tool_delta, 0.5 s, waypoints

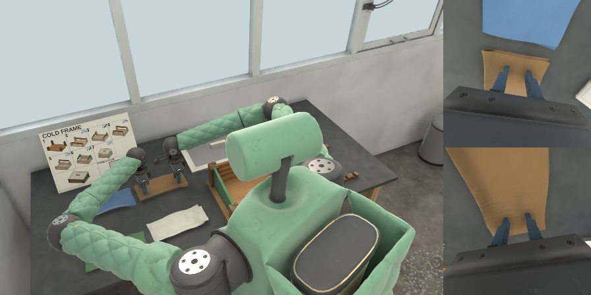R -252 1221 1251, 0 100 0, -42 0 91, 33. L -408 1221 1180, 0 100 0, -42 0 91, 34. Base. Camera 1235, -2 63 77, 100 3 0

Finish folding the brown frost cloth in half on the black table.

R504504502500500495500 L505495503500500495500 B500500500
